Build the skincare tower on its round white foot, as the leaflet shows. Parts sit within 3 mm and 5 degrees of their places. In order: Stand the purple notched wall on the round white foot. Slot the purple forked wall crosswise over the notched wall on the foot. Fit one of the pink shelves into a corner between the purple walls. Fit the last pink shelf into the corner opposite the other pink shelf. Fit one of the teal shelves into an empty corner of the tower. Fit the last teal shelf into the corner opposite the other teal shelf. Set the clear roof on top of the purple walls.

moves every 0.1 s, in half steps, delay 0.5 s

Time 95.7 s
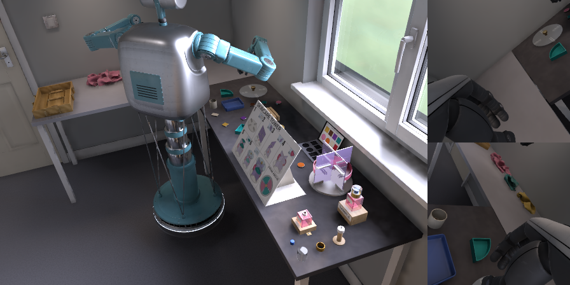C536 R523724735499600500428500569022t515528624i521566626m504565626e544682650 L389696790500600500411500454016t515469624i521438626m504437625e313658735

R470526541500558500500
R470530541500558500500
R470538543502558499500
R470548543502558499500
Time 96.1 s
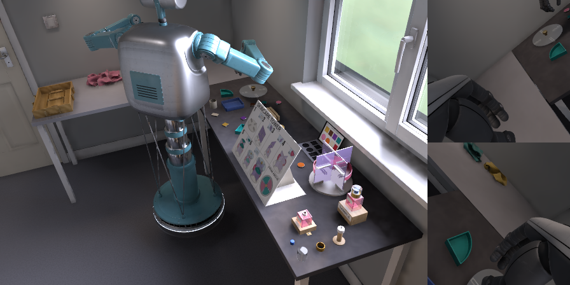C536 R516728744500600500463500593022t515528624i521566626m504565626e541687652 L389696790500600500411500454016t515469624i521438626m504437625e313658735

R470560541499560498500
R471572540499558498500
R472580537500554500500
R476582531500548500500
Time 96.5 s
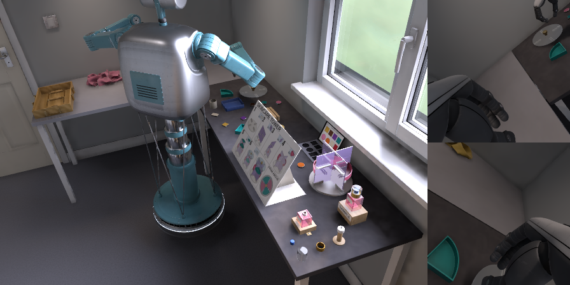C536 R509734753499600500505500600022t515528624i521566626m504565626e532695659 L389696790500600500411500454016t515469624i521438626m504437625e313658735

R481568524499536498500
R489548517499524498500
R496524509
R500508500502504499500
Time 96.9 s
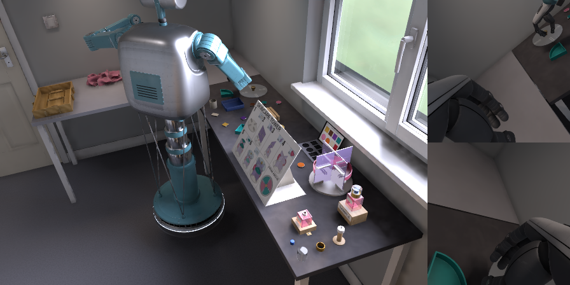C536 R503747762499600500546500589022t515528624i521566626m504565626e516703669 L389696790500600500411500454016t515469624i521438626m504437625e313658735

hold
R500502500
hold
hold
